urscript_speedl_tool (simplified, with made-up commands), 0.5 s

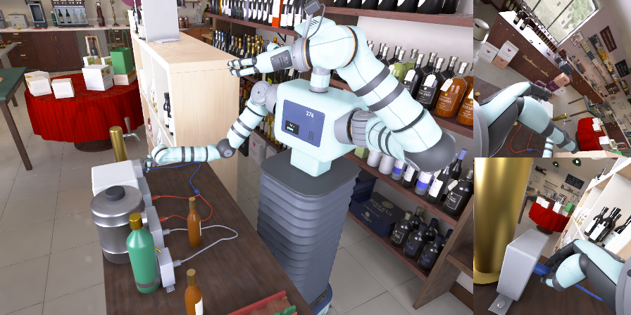R -426 766 1194, -41 91 5, -29 -18 94, 10, tips 12 26 104, 17 50 106, 4 47 106. L 31 124 682, -49 4 87, 78 -42 46, 81, tips 13 10 103, 18 -89 104, 3 -89 105. Base. Camera 822, 1 50 86, 100 -2 0

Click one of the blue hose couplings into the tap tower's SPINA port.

right: speedl(in_tool([-0.001, 0.000, -0.018, 0.00, 0.00, 0.00]), a=5)
right: rq_move(202)
right: set_thumb([-0.004, -0.042, 0.013])
right: set_index([-0.003, 0.031, 0.009])
right: set_middle([-0.003, 0.021, 0.006])
left: speedl(in_tool([0.000, 0.000, 0.001, 0.00, 0.00, 0.00]), a=5)
left: rq_move(0)
left: set_thumb([0.000, 0.000, 0.000])
left: set_index([0.000, 0.000, 0.000])
left: set_middle([0.000, 0.000, 0.000])
set_base([0.000, 0.000, 0.000])
